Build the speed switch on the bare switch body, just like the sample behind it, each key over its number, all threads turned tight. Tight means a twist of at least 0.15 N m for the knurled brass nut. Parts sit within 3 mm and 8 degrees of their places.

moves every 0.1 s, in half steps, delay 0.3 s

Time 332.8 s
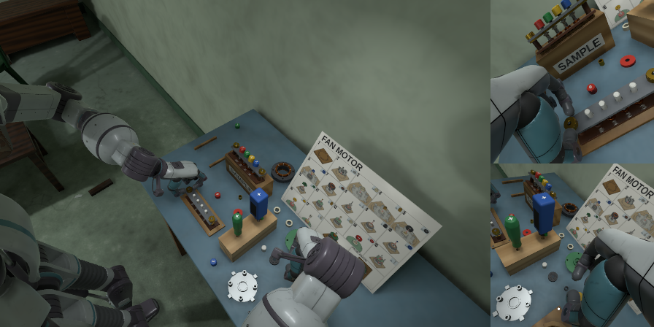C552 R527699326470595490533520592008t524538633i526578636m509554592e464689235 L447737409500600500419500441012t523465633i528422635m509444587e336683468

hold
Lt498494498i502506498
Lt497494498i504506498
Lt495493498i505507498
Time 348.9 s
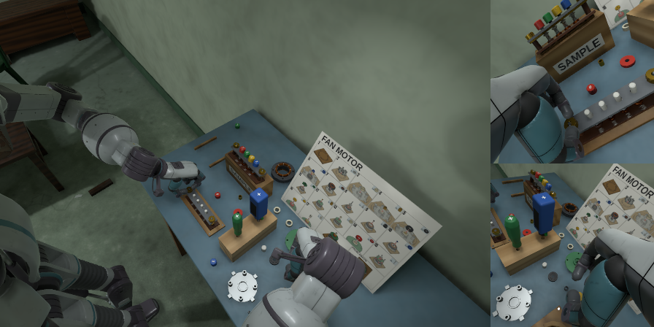C552 R527699326470595490533520592008t524538633i526578636m509554592e464689235 L447737409500600500419500441007t525462633i527426635m509444587e336683468

Lt496491498i504508498
Li501508497
Lt497497500i503502500
Lt496500500i503498500
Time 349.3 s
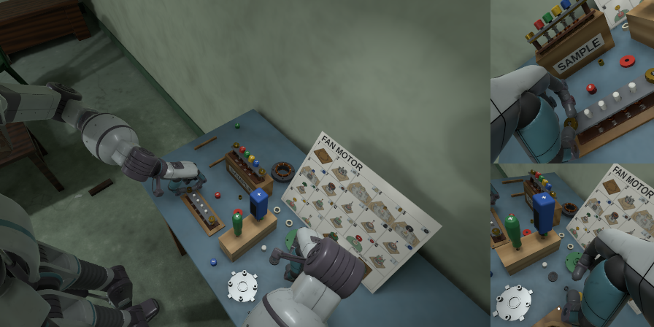C552 R527699326470595490533520592008t524538633i526578636m509554592e464689235 L447737409500600500419500442004t518460633i534428635m509444587e336683468

Lt495502500i503496500
Lt499504500i501495500
Lt505505500i495494500
Lt512505500i490494500
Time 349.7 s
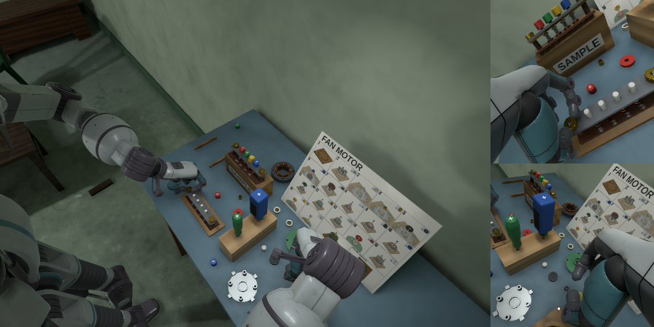C552 R527699326470595490533520592008t524538633i526578636m509554592e464689235 L447737409500600500419500442000t513458633i539431635m509444587e336683468

Lt514504500i487496500
Lt510501499i491499499
Lt505498499i496504499
Lt502494498i500507498
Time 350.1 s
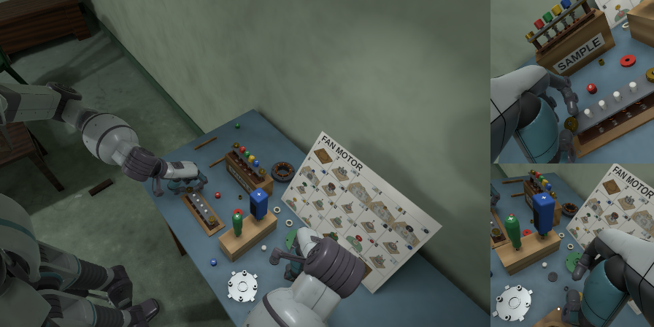C552 R527699326470595490533520592008t524538633i526578636m509554592e464689235 L447737409500600500419500441009t516463633i535423635m509444587e336683468

Lt501492499i501508499
Lt499494499
Lt498494499i502506499
Lt497494498i503506498
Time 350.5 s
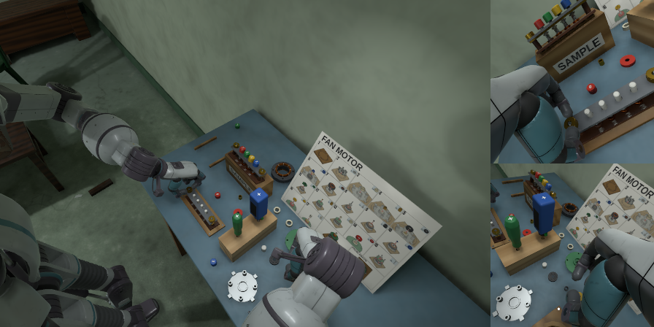C552 R527699326470595490533520592008t524538633i526578636m509554592e464689235 L447737409500600500419500441008t526463632i527425634m509444587e336683468

Lt496494498i504506497
Lt495493498i504507497
Lt495492498i504508497
Lt495491498i503508497
